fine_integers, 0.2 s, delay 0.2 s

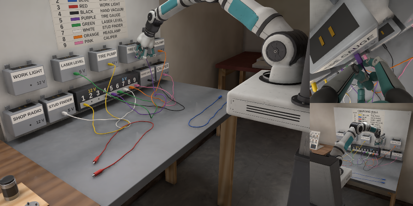R 860 -152 238, 54 0 -84, -84 1 -54, 39, tips 0 28 100, 9 7 142, 16 22 109, -16 22 108, -9 8 142. Base. Camera -159 949 526, 60 -71 -36, -78 -63 -5
86045,-15208,23782,-18925,19059,-5531,3875,0,2816,9963,862,702,14190,1598,2169,10861,-1612,2168,10826,-901,750,14152,0,0,0

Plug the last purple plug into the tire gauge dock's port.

86833,-15123,23888,-18876,18981,-5639,3888,0,2824,10023,1504,339,14224,1597,2176,10867,-1614,2179,10832,-1596,430,14101,52,2,5
